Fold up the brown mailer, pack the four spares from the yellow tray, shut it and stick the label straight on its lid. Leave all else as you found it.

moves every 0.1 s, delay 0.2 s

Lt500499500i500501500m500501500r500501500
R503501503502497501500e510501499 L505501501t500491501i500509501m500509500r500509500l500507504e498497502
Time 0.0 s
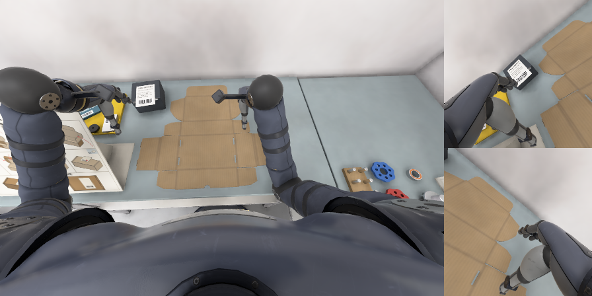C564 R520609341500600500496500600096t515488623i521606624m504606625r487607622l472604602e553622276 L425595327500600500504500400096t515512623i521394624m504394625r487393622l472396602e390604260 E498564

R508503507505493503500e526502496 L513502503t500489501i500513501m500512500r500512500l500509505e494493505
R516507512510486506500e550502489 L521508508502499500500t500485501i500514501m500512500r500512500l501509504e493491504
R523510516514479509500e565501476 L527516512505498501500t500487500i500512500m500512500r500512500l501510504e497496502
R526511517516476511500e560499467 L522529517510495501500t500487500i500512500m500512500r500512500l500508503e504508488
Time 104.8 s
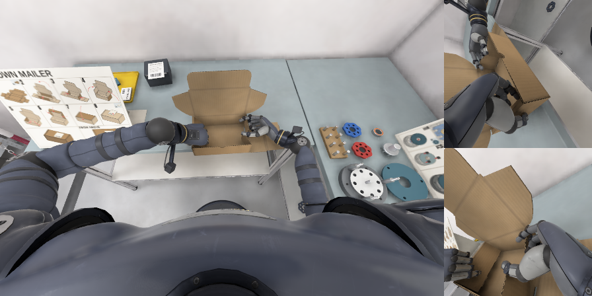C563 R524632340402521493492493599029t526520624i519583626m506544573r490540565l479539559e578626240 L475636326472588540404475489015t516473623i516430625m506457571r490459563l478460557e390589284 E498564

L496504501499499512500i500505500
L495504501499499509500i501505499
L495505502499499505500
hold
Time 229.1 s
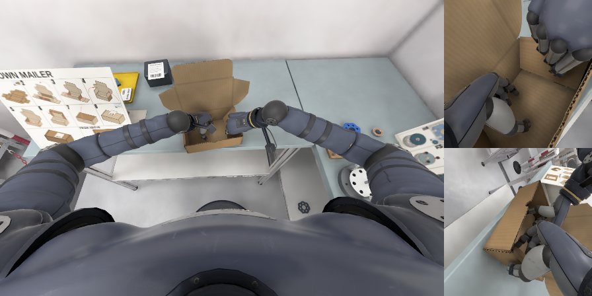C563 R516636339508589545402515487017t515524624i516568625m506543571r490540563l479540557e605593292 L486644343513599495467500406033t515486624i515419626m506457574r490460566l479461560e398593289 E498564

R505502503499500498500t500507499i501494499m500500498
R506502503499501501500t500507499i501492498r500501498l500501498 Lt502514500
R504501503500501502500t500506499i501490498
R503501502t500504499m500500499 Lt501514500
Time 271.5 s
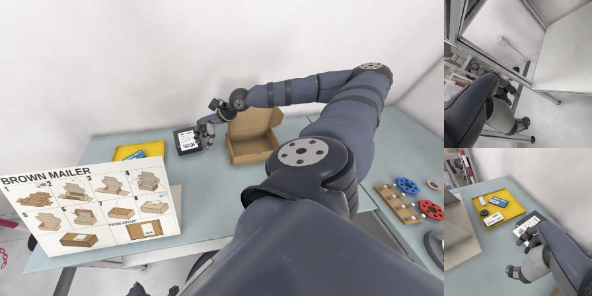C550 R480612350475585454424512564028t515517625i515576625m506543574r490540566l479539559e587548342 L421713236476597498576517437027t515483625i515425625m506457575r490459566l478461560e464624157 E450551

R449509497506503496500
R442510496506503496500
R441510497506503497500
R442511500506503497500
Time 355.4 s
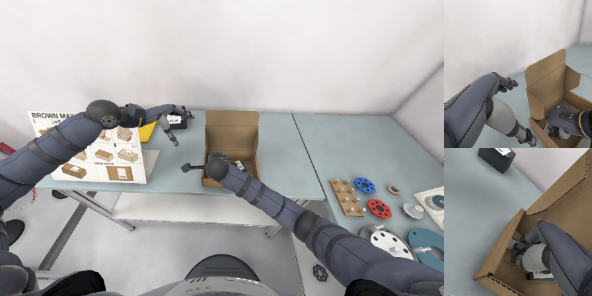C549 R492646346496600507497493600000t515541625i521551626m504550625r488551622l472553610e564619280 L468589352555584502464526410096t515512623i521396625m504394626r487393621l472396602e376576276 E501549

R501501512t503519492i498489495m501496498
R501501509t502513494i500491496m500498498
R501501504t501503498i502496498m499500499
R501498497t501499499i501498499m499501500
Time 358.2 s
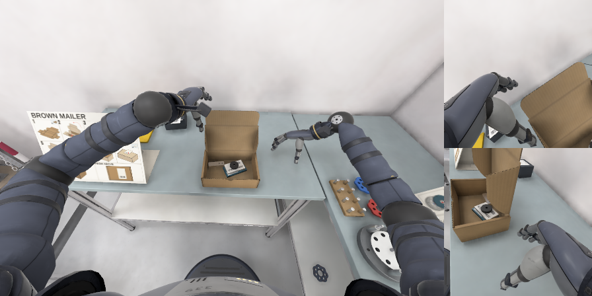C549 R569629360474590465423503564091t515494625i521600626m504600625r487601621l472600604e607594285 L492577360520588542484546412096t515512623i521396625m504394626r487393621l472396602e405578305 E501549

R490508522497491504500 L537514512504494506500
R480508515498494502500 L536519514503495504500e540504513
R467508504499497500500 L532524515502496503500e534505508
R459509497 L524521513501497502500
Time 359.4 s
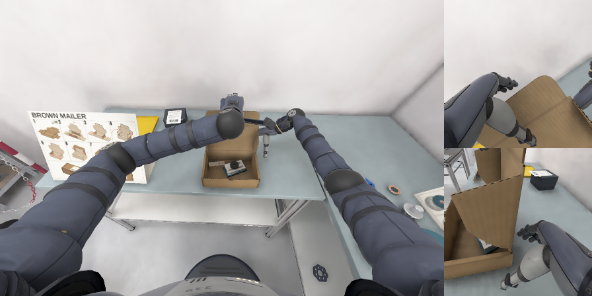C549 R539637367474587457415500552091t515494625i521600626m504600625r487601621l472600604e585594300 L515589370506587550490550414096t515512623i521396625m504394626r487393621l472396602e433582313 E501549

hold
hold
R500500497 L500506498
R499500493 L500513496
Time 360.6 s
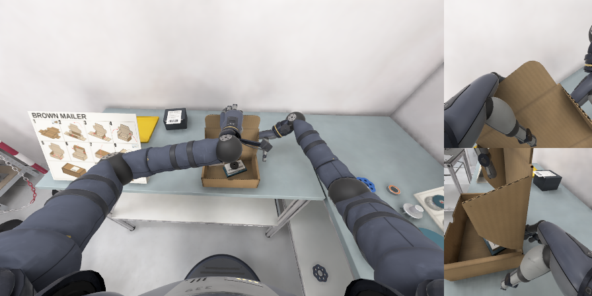C549 R538637362474587458415500552091t515494625i521600626m504600625r487601621l472600604e588598296 L515598365508575565491566425096t515512623i521397625m504394626r487393621l472395602e429591308 E501549

L501524497520500496500e499518488
R500502502i501500500 L501529503520500496500e502518488
L501526507521500496500e505516490
L501520506520501496500e508512493
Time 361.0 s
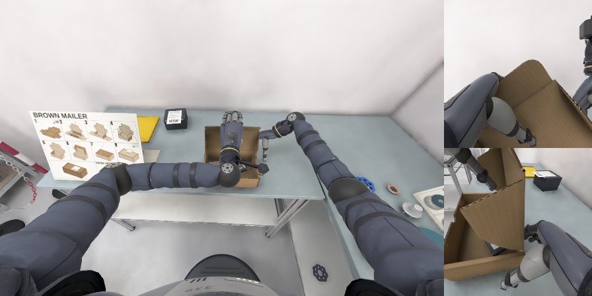C549 R538637362474587458415500552092t515494625i520600626m504600625r487601621l472600604e588598296 L516603362509549587493587452096t515512623i521394624m504394626r487393621l472395602e428597304 E501549

L501513504515501497500
L500508503509500498500
L500504503505500498500
Ri501499499
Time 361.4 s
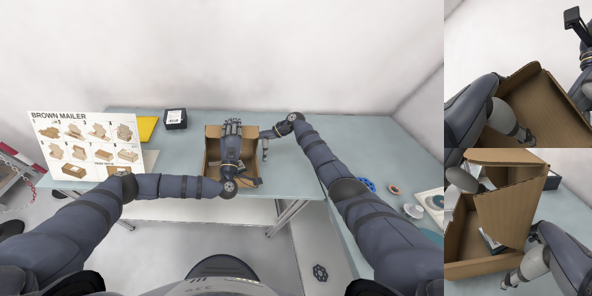C549 R538637362474587458415500552092t515494625i521601626m504600625r487601621l472600604e588598296 L516608364511528595496596472096t515512623i521394624m504394626r487393621l472396602e431601302 E501549

hold
L500500501499500500500
L500497499495500500500
L499493498490500501500
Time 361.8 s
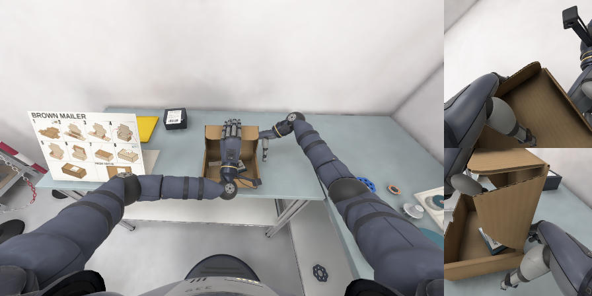C549 R538637362474587457415500552091t515494625i521600625m504600625r487601621l472600604e588598295 L516609364511526596497596474096t515512623i521394624m504394626r487393621l472396602e431601302 E501549

Ri500499501 L499487497483500502500
L499480496479500502500e492488507
Ri500500501 L498476490482500502500e494486509
L497473484487501501500t500491501i500507501m500504499r500505500
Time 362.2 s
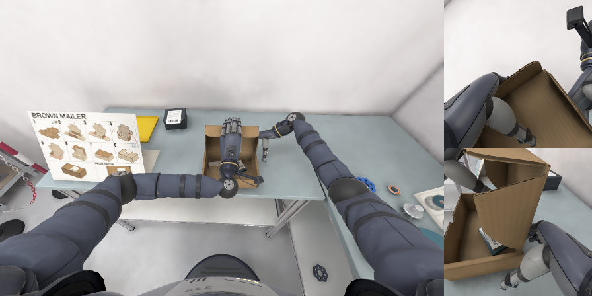C549 R538637362474587457415500552091t515494625i521600625m504600625r487601621l472600604e588598295 L516605363510545589495589455096t515512623i521394624m504394626r487393621l472396602e428598303 E501549

L497470483492502500500t500483501i500515501m500512499r500513500
L499467486494503500500i500514501m500511500r500513500
L503464499491506500500t500494500i500505500m500513500r500512500e498479512
L508463513488509499500t500497500i500504500m500505500r500506500e497470516
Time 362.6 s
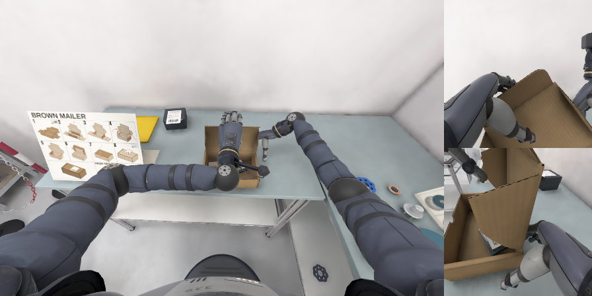C549 R538637362474587457415500552092t515494625i521600626m504600625r487601621l472600604e588598295 L515591355512562578492579439077t515498624i521408625m504403625r487404621l472396602e427594306 E501549

L510466519487510498500m500505500r500504500
L509471517488510498500l500511506
L505480510493507499500
L502490504497503499500l500510505
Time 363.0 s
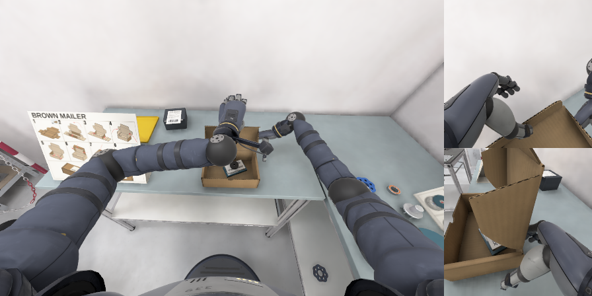C549 R538637362474587457415500552092t515494625i521600626m504600625r487601621l472600604e588598295 L519579360522573564485568428070t515496624i521411625m504410625r487410621l472396602e426582312 E501549

Ll501505502
hold
hold
L501505506495500501500
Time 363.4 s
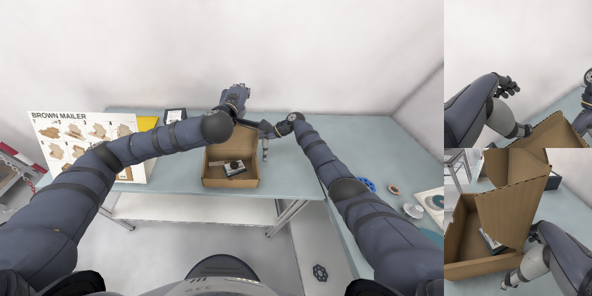C549 R538637362474587457415500552092t515494625i521600626m504600625r487601621l472600604e588598295 L520575362526576559482564425069t515495624i521412625m504411625r487411621l472408608e426580313 E501549

L502509512490500503500
L503513518486500504500
L503516519484500504500t501498500r500501500l500501500
L502515508489500502500t500499500i500501500m500501500
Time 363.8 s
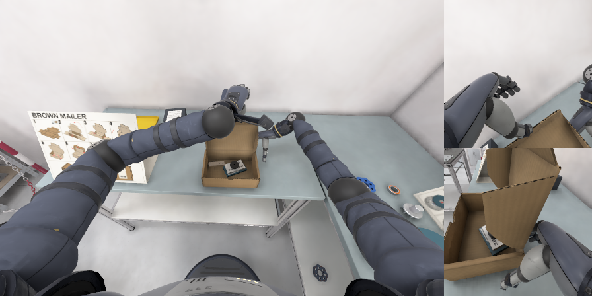C549 R538637362474587458415500552092t515494625i521601625m504600625r487601621l472600604e588598295 L521578366523585548479553417068t515495624i521412625m504411625r487411621l473409609e428578314 E501549

L500515494496500501500t500497500i500503500m500504500r500503500l500503500e500503499
L499515485499499501500t501490500i500505500m500503500e497507497
L499515480499499500500t502478499i500510500m500505500r500505500l499501499e497509496
Ri500498500 L499516477499500500500t503466494i500517499m500509499l499499499
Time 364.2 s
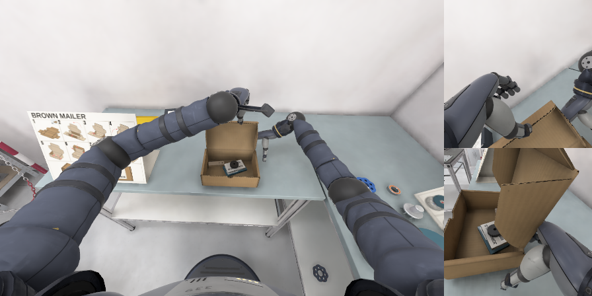C549 R538637362474587457415500553092t515494625i521601625m504600625r487601621l472600604e588598295 L521585365520590539478543412062t515492624i521414625m504414625r487413621l474415610e429578314 E501549

Ri500499500 L499516477t502473494i500515498m500510498r500507500l499503499
L499516476499500500500t499513501i500497500m500502500r500503500l499500499
Ri500501500 L499516476t498521504i500493501m500501501r500504500l499501499
L499517478l499498499
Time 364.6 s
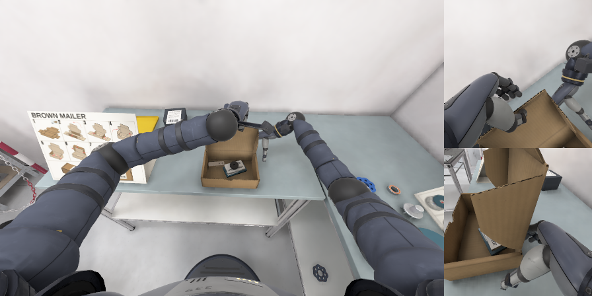C549 R538637362474587457415500552091t515494625i521599625m504600625r487601621l472600604e588598295 L520592355520591537479541411023t517464620i521429624m504423624r487419621l473419610e428584311 E501549

L499518480t499504501i500502500m500504500r500505500l500504499
L499519484i500504500m500503500e496509494
L499521486501500500500t500496500i500501500m500501500l500501500e495510493
L498524487505500499500t501492499i500503500m500501500r500504500l500504500e494514490
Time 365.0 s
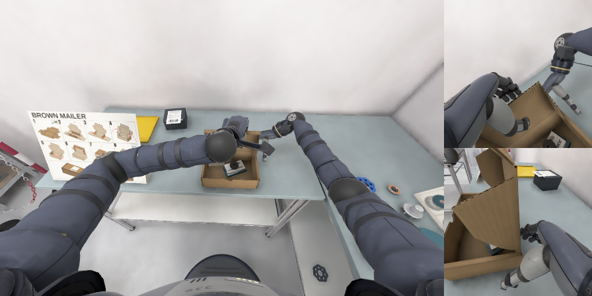C549 R538637362474587457415500552092t515494625i521600625m504600625r487601621l472600604e588598295 L520599346520590538479542412045t515483624i521422625m504423625r487423621l473421609e427589309 E501549

L498529489507500499500r500503500
L499527491512500497500t500494499i500505499m500502500r500503500l500505500
L498526489516500496500t500495499i500506499m500503499r500501500
L498525489519500496500t500495499i500508499m500504499r500502500l500502500
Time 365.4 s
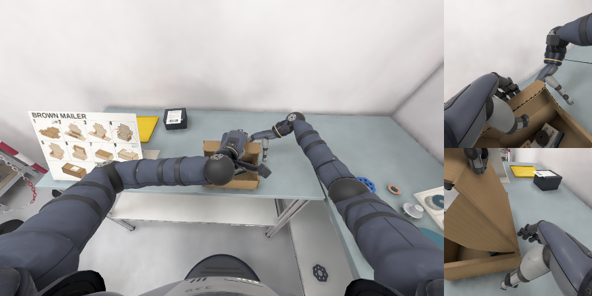C549 R538637362474587457415500552092t515494625i521600625m504600625r487601621l472600604e588598295 L519609341523584549481554418038t516476623i521422626m504423625r487426622l472425609e423596303 E501549

L498527492518500496500t500495499i500510499m500505499l500501500e493518482
L498528497513500497500t499495499r500504499
L498529500506500499500t499495500i500511499
L499526500498500500500
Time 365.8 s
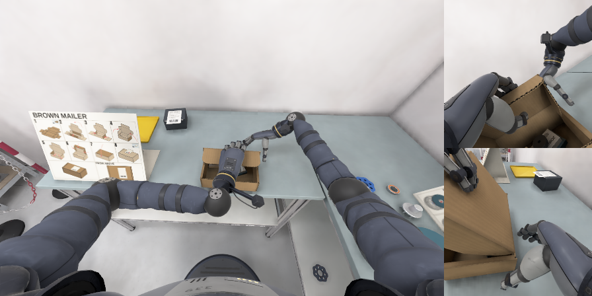C548 R538637362474587458415500552092t515494625i521600625m504600625r487601621l472600604e588598296 L519616338528565571485575436036t516473623i521421625m504422625r487424622l472425609e421604296 E501549

L500521499492500502500i500510499r501504499l501501500
L500517500486500504500t500498499i500504499m500503499r500503500l500501500
Ri503497501 L501513501480500505500t500500499i500501500m500502500r500502500l500501500e502494507
Ri503496501 L500510501477500505500r500503500l499500500e502491510
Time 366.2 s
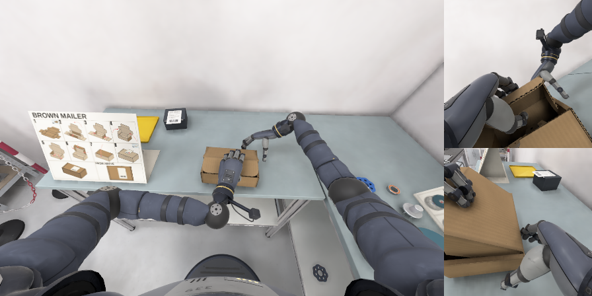C548 R538637363474587458415500553093t515494625i518603625m504600625r487601621l472600604e588598296 L519622336527567569484574434040t516473623i521418626m504419626r487420622l472424609e421607294 E501549

Ri504495502 L498508500476500506500t499503502i500501500m501501500r501501499l501496500e502490510
Ri504494502 L496507498476500506500t499497501i500505500m501504499e501490510
Ri505493502 L494506498476500506500i500503500m500503499e501490510
Ri505493502 L495509498477500506500t500494499e503492508
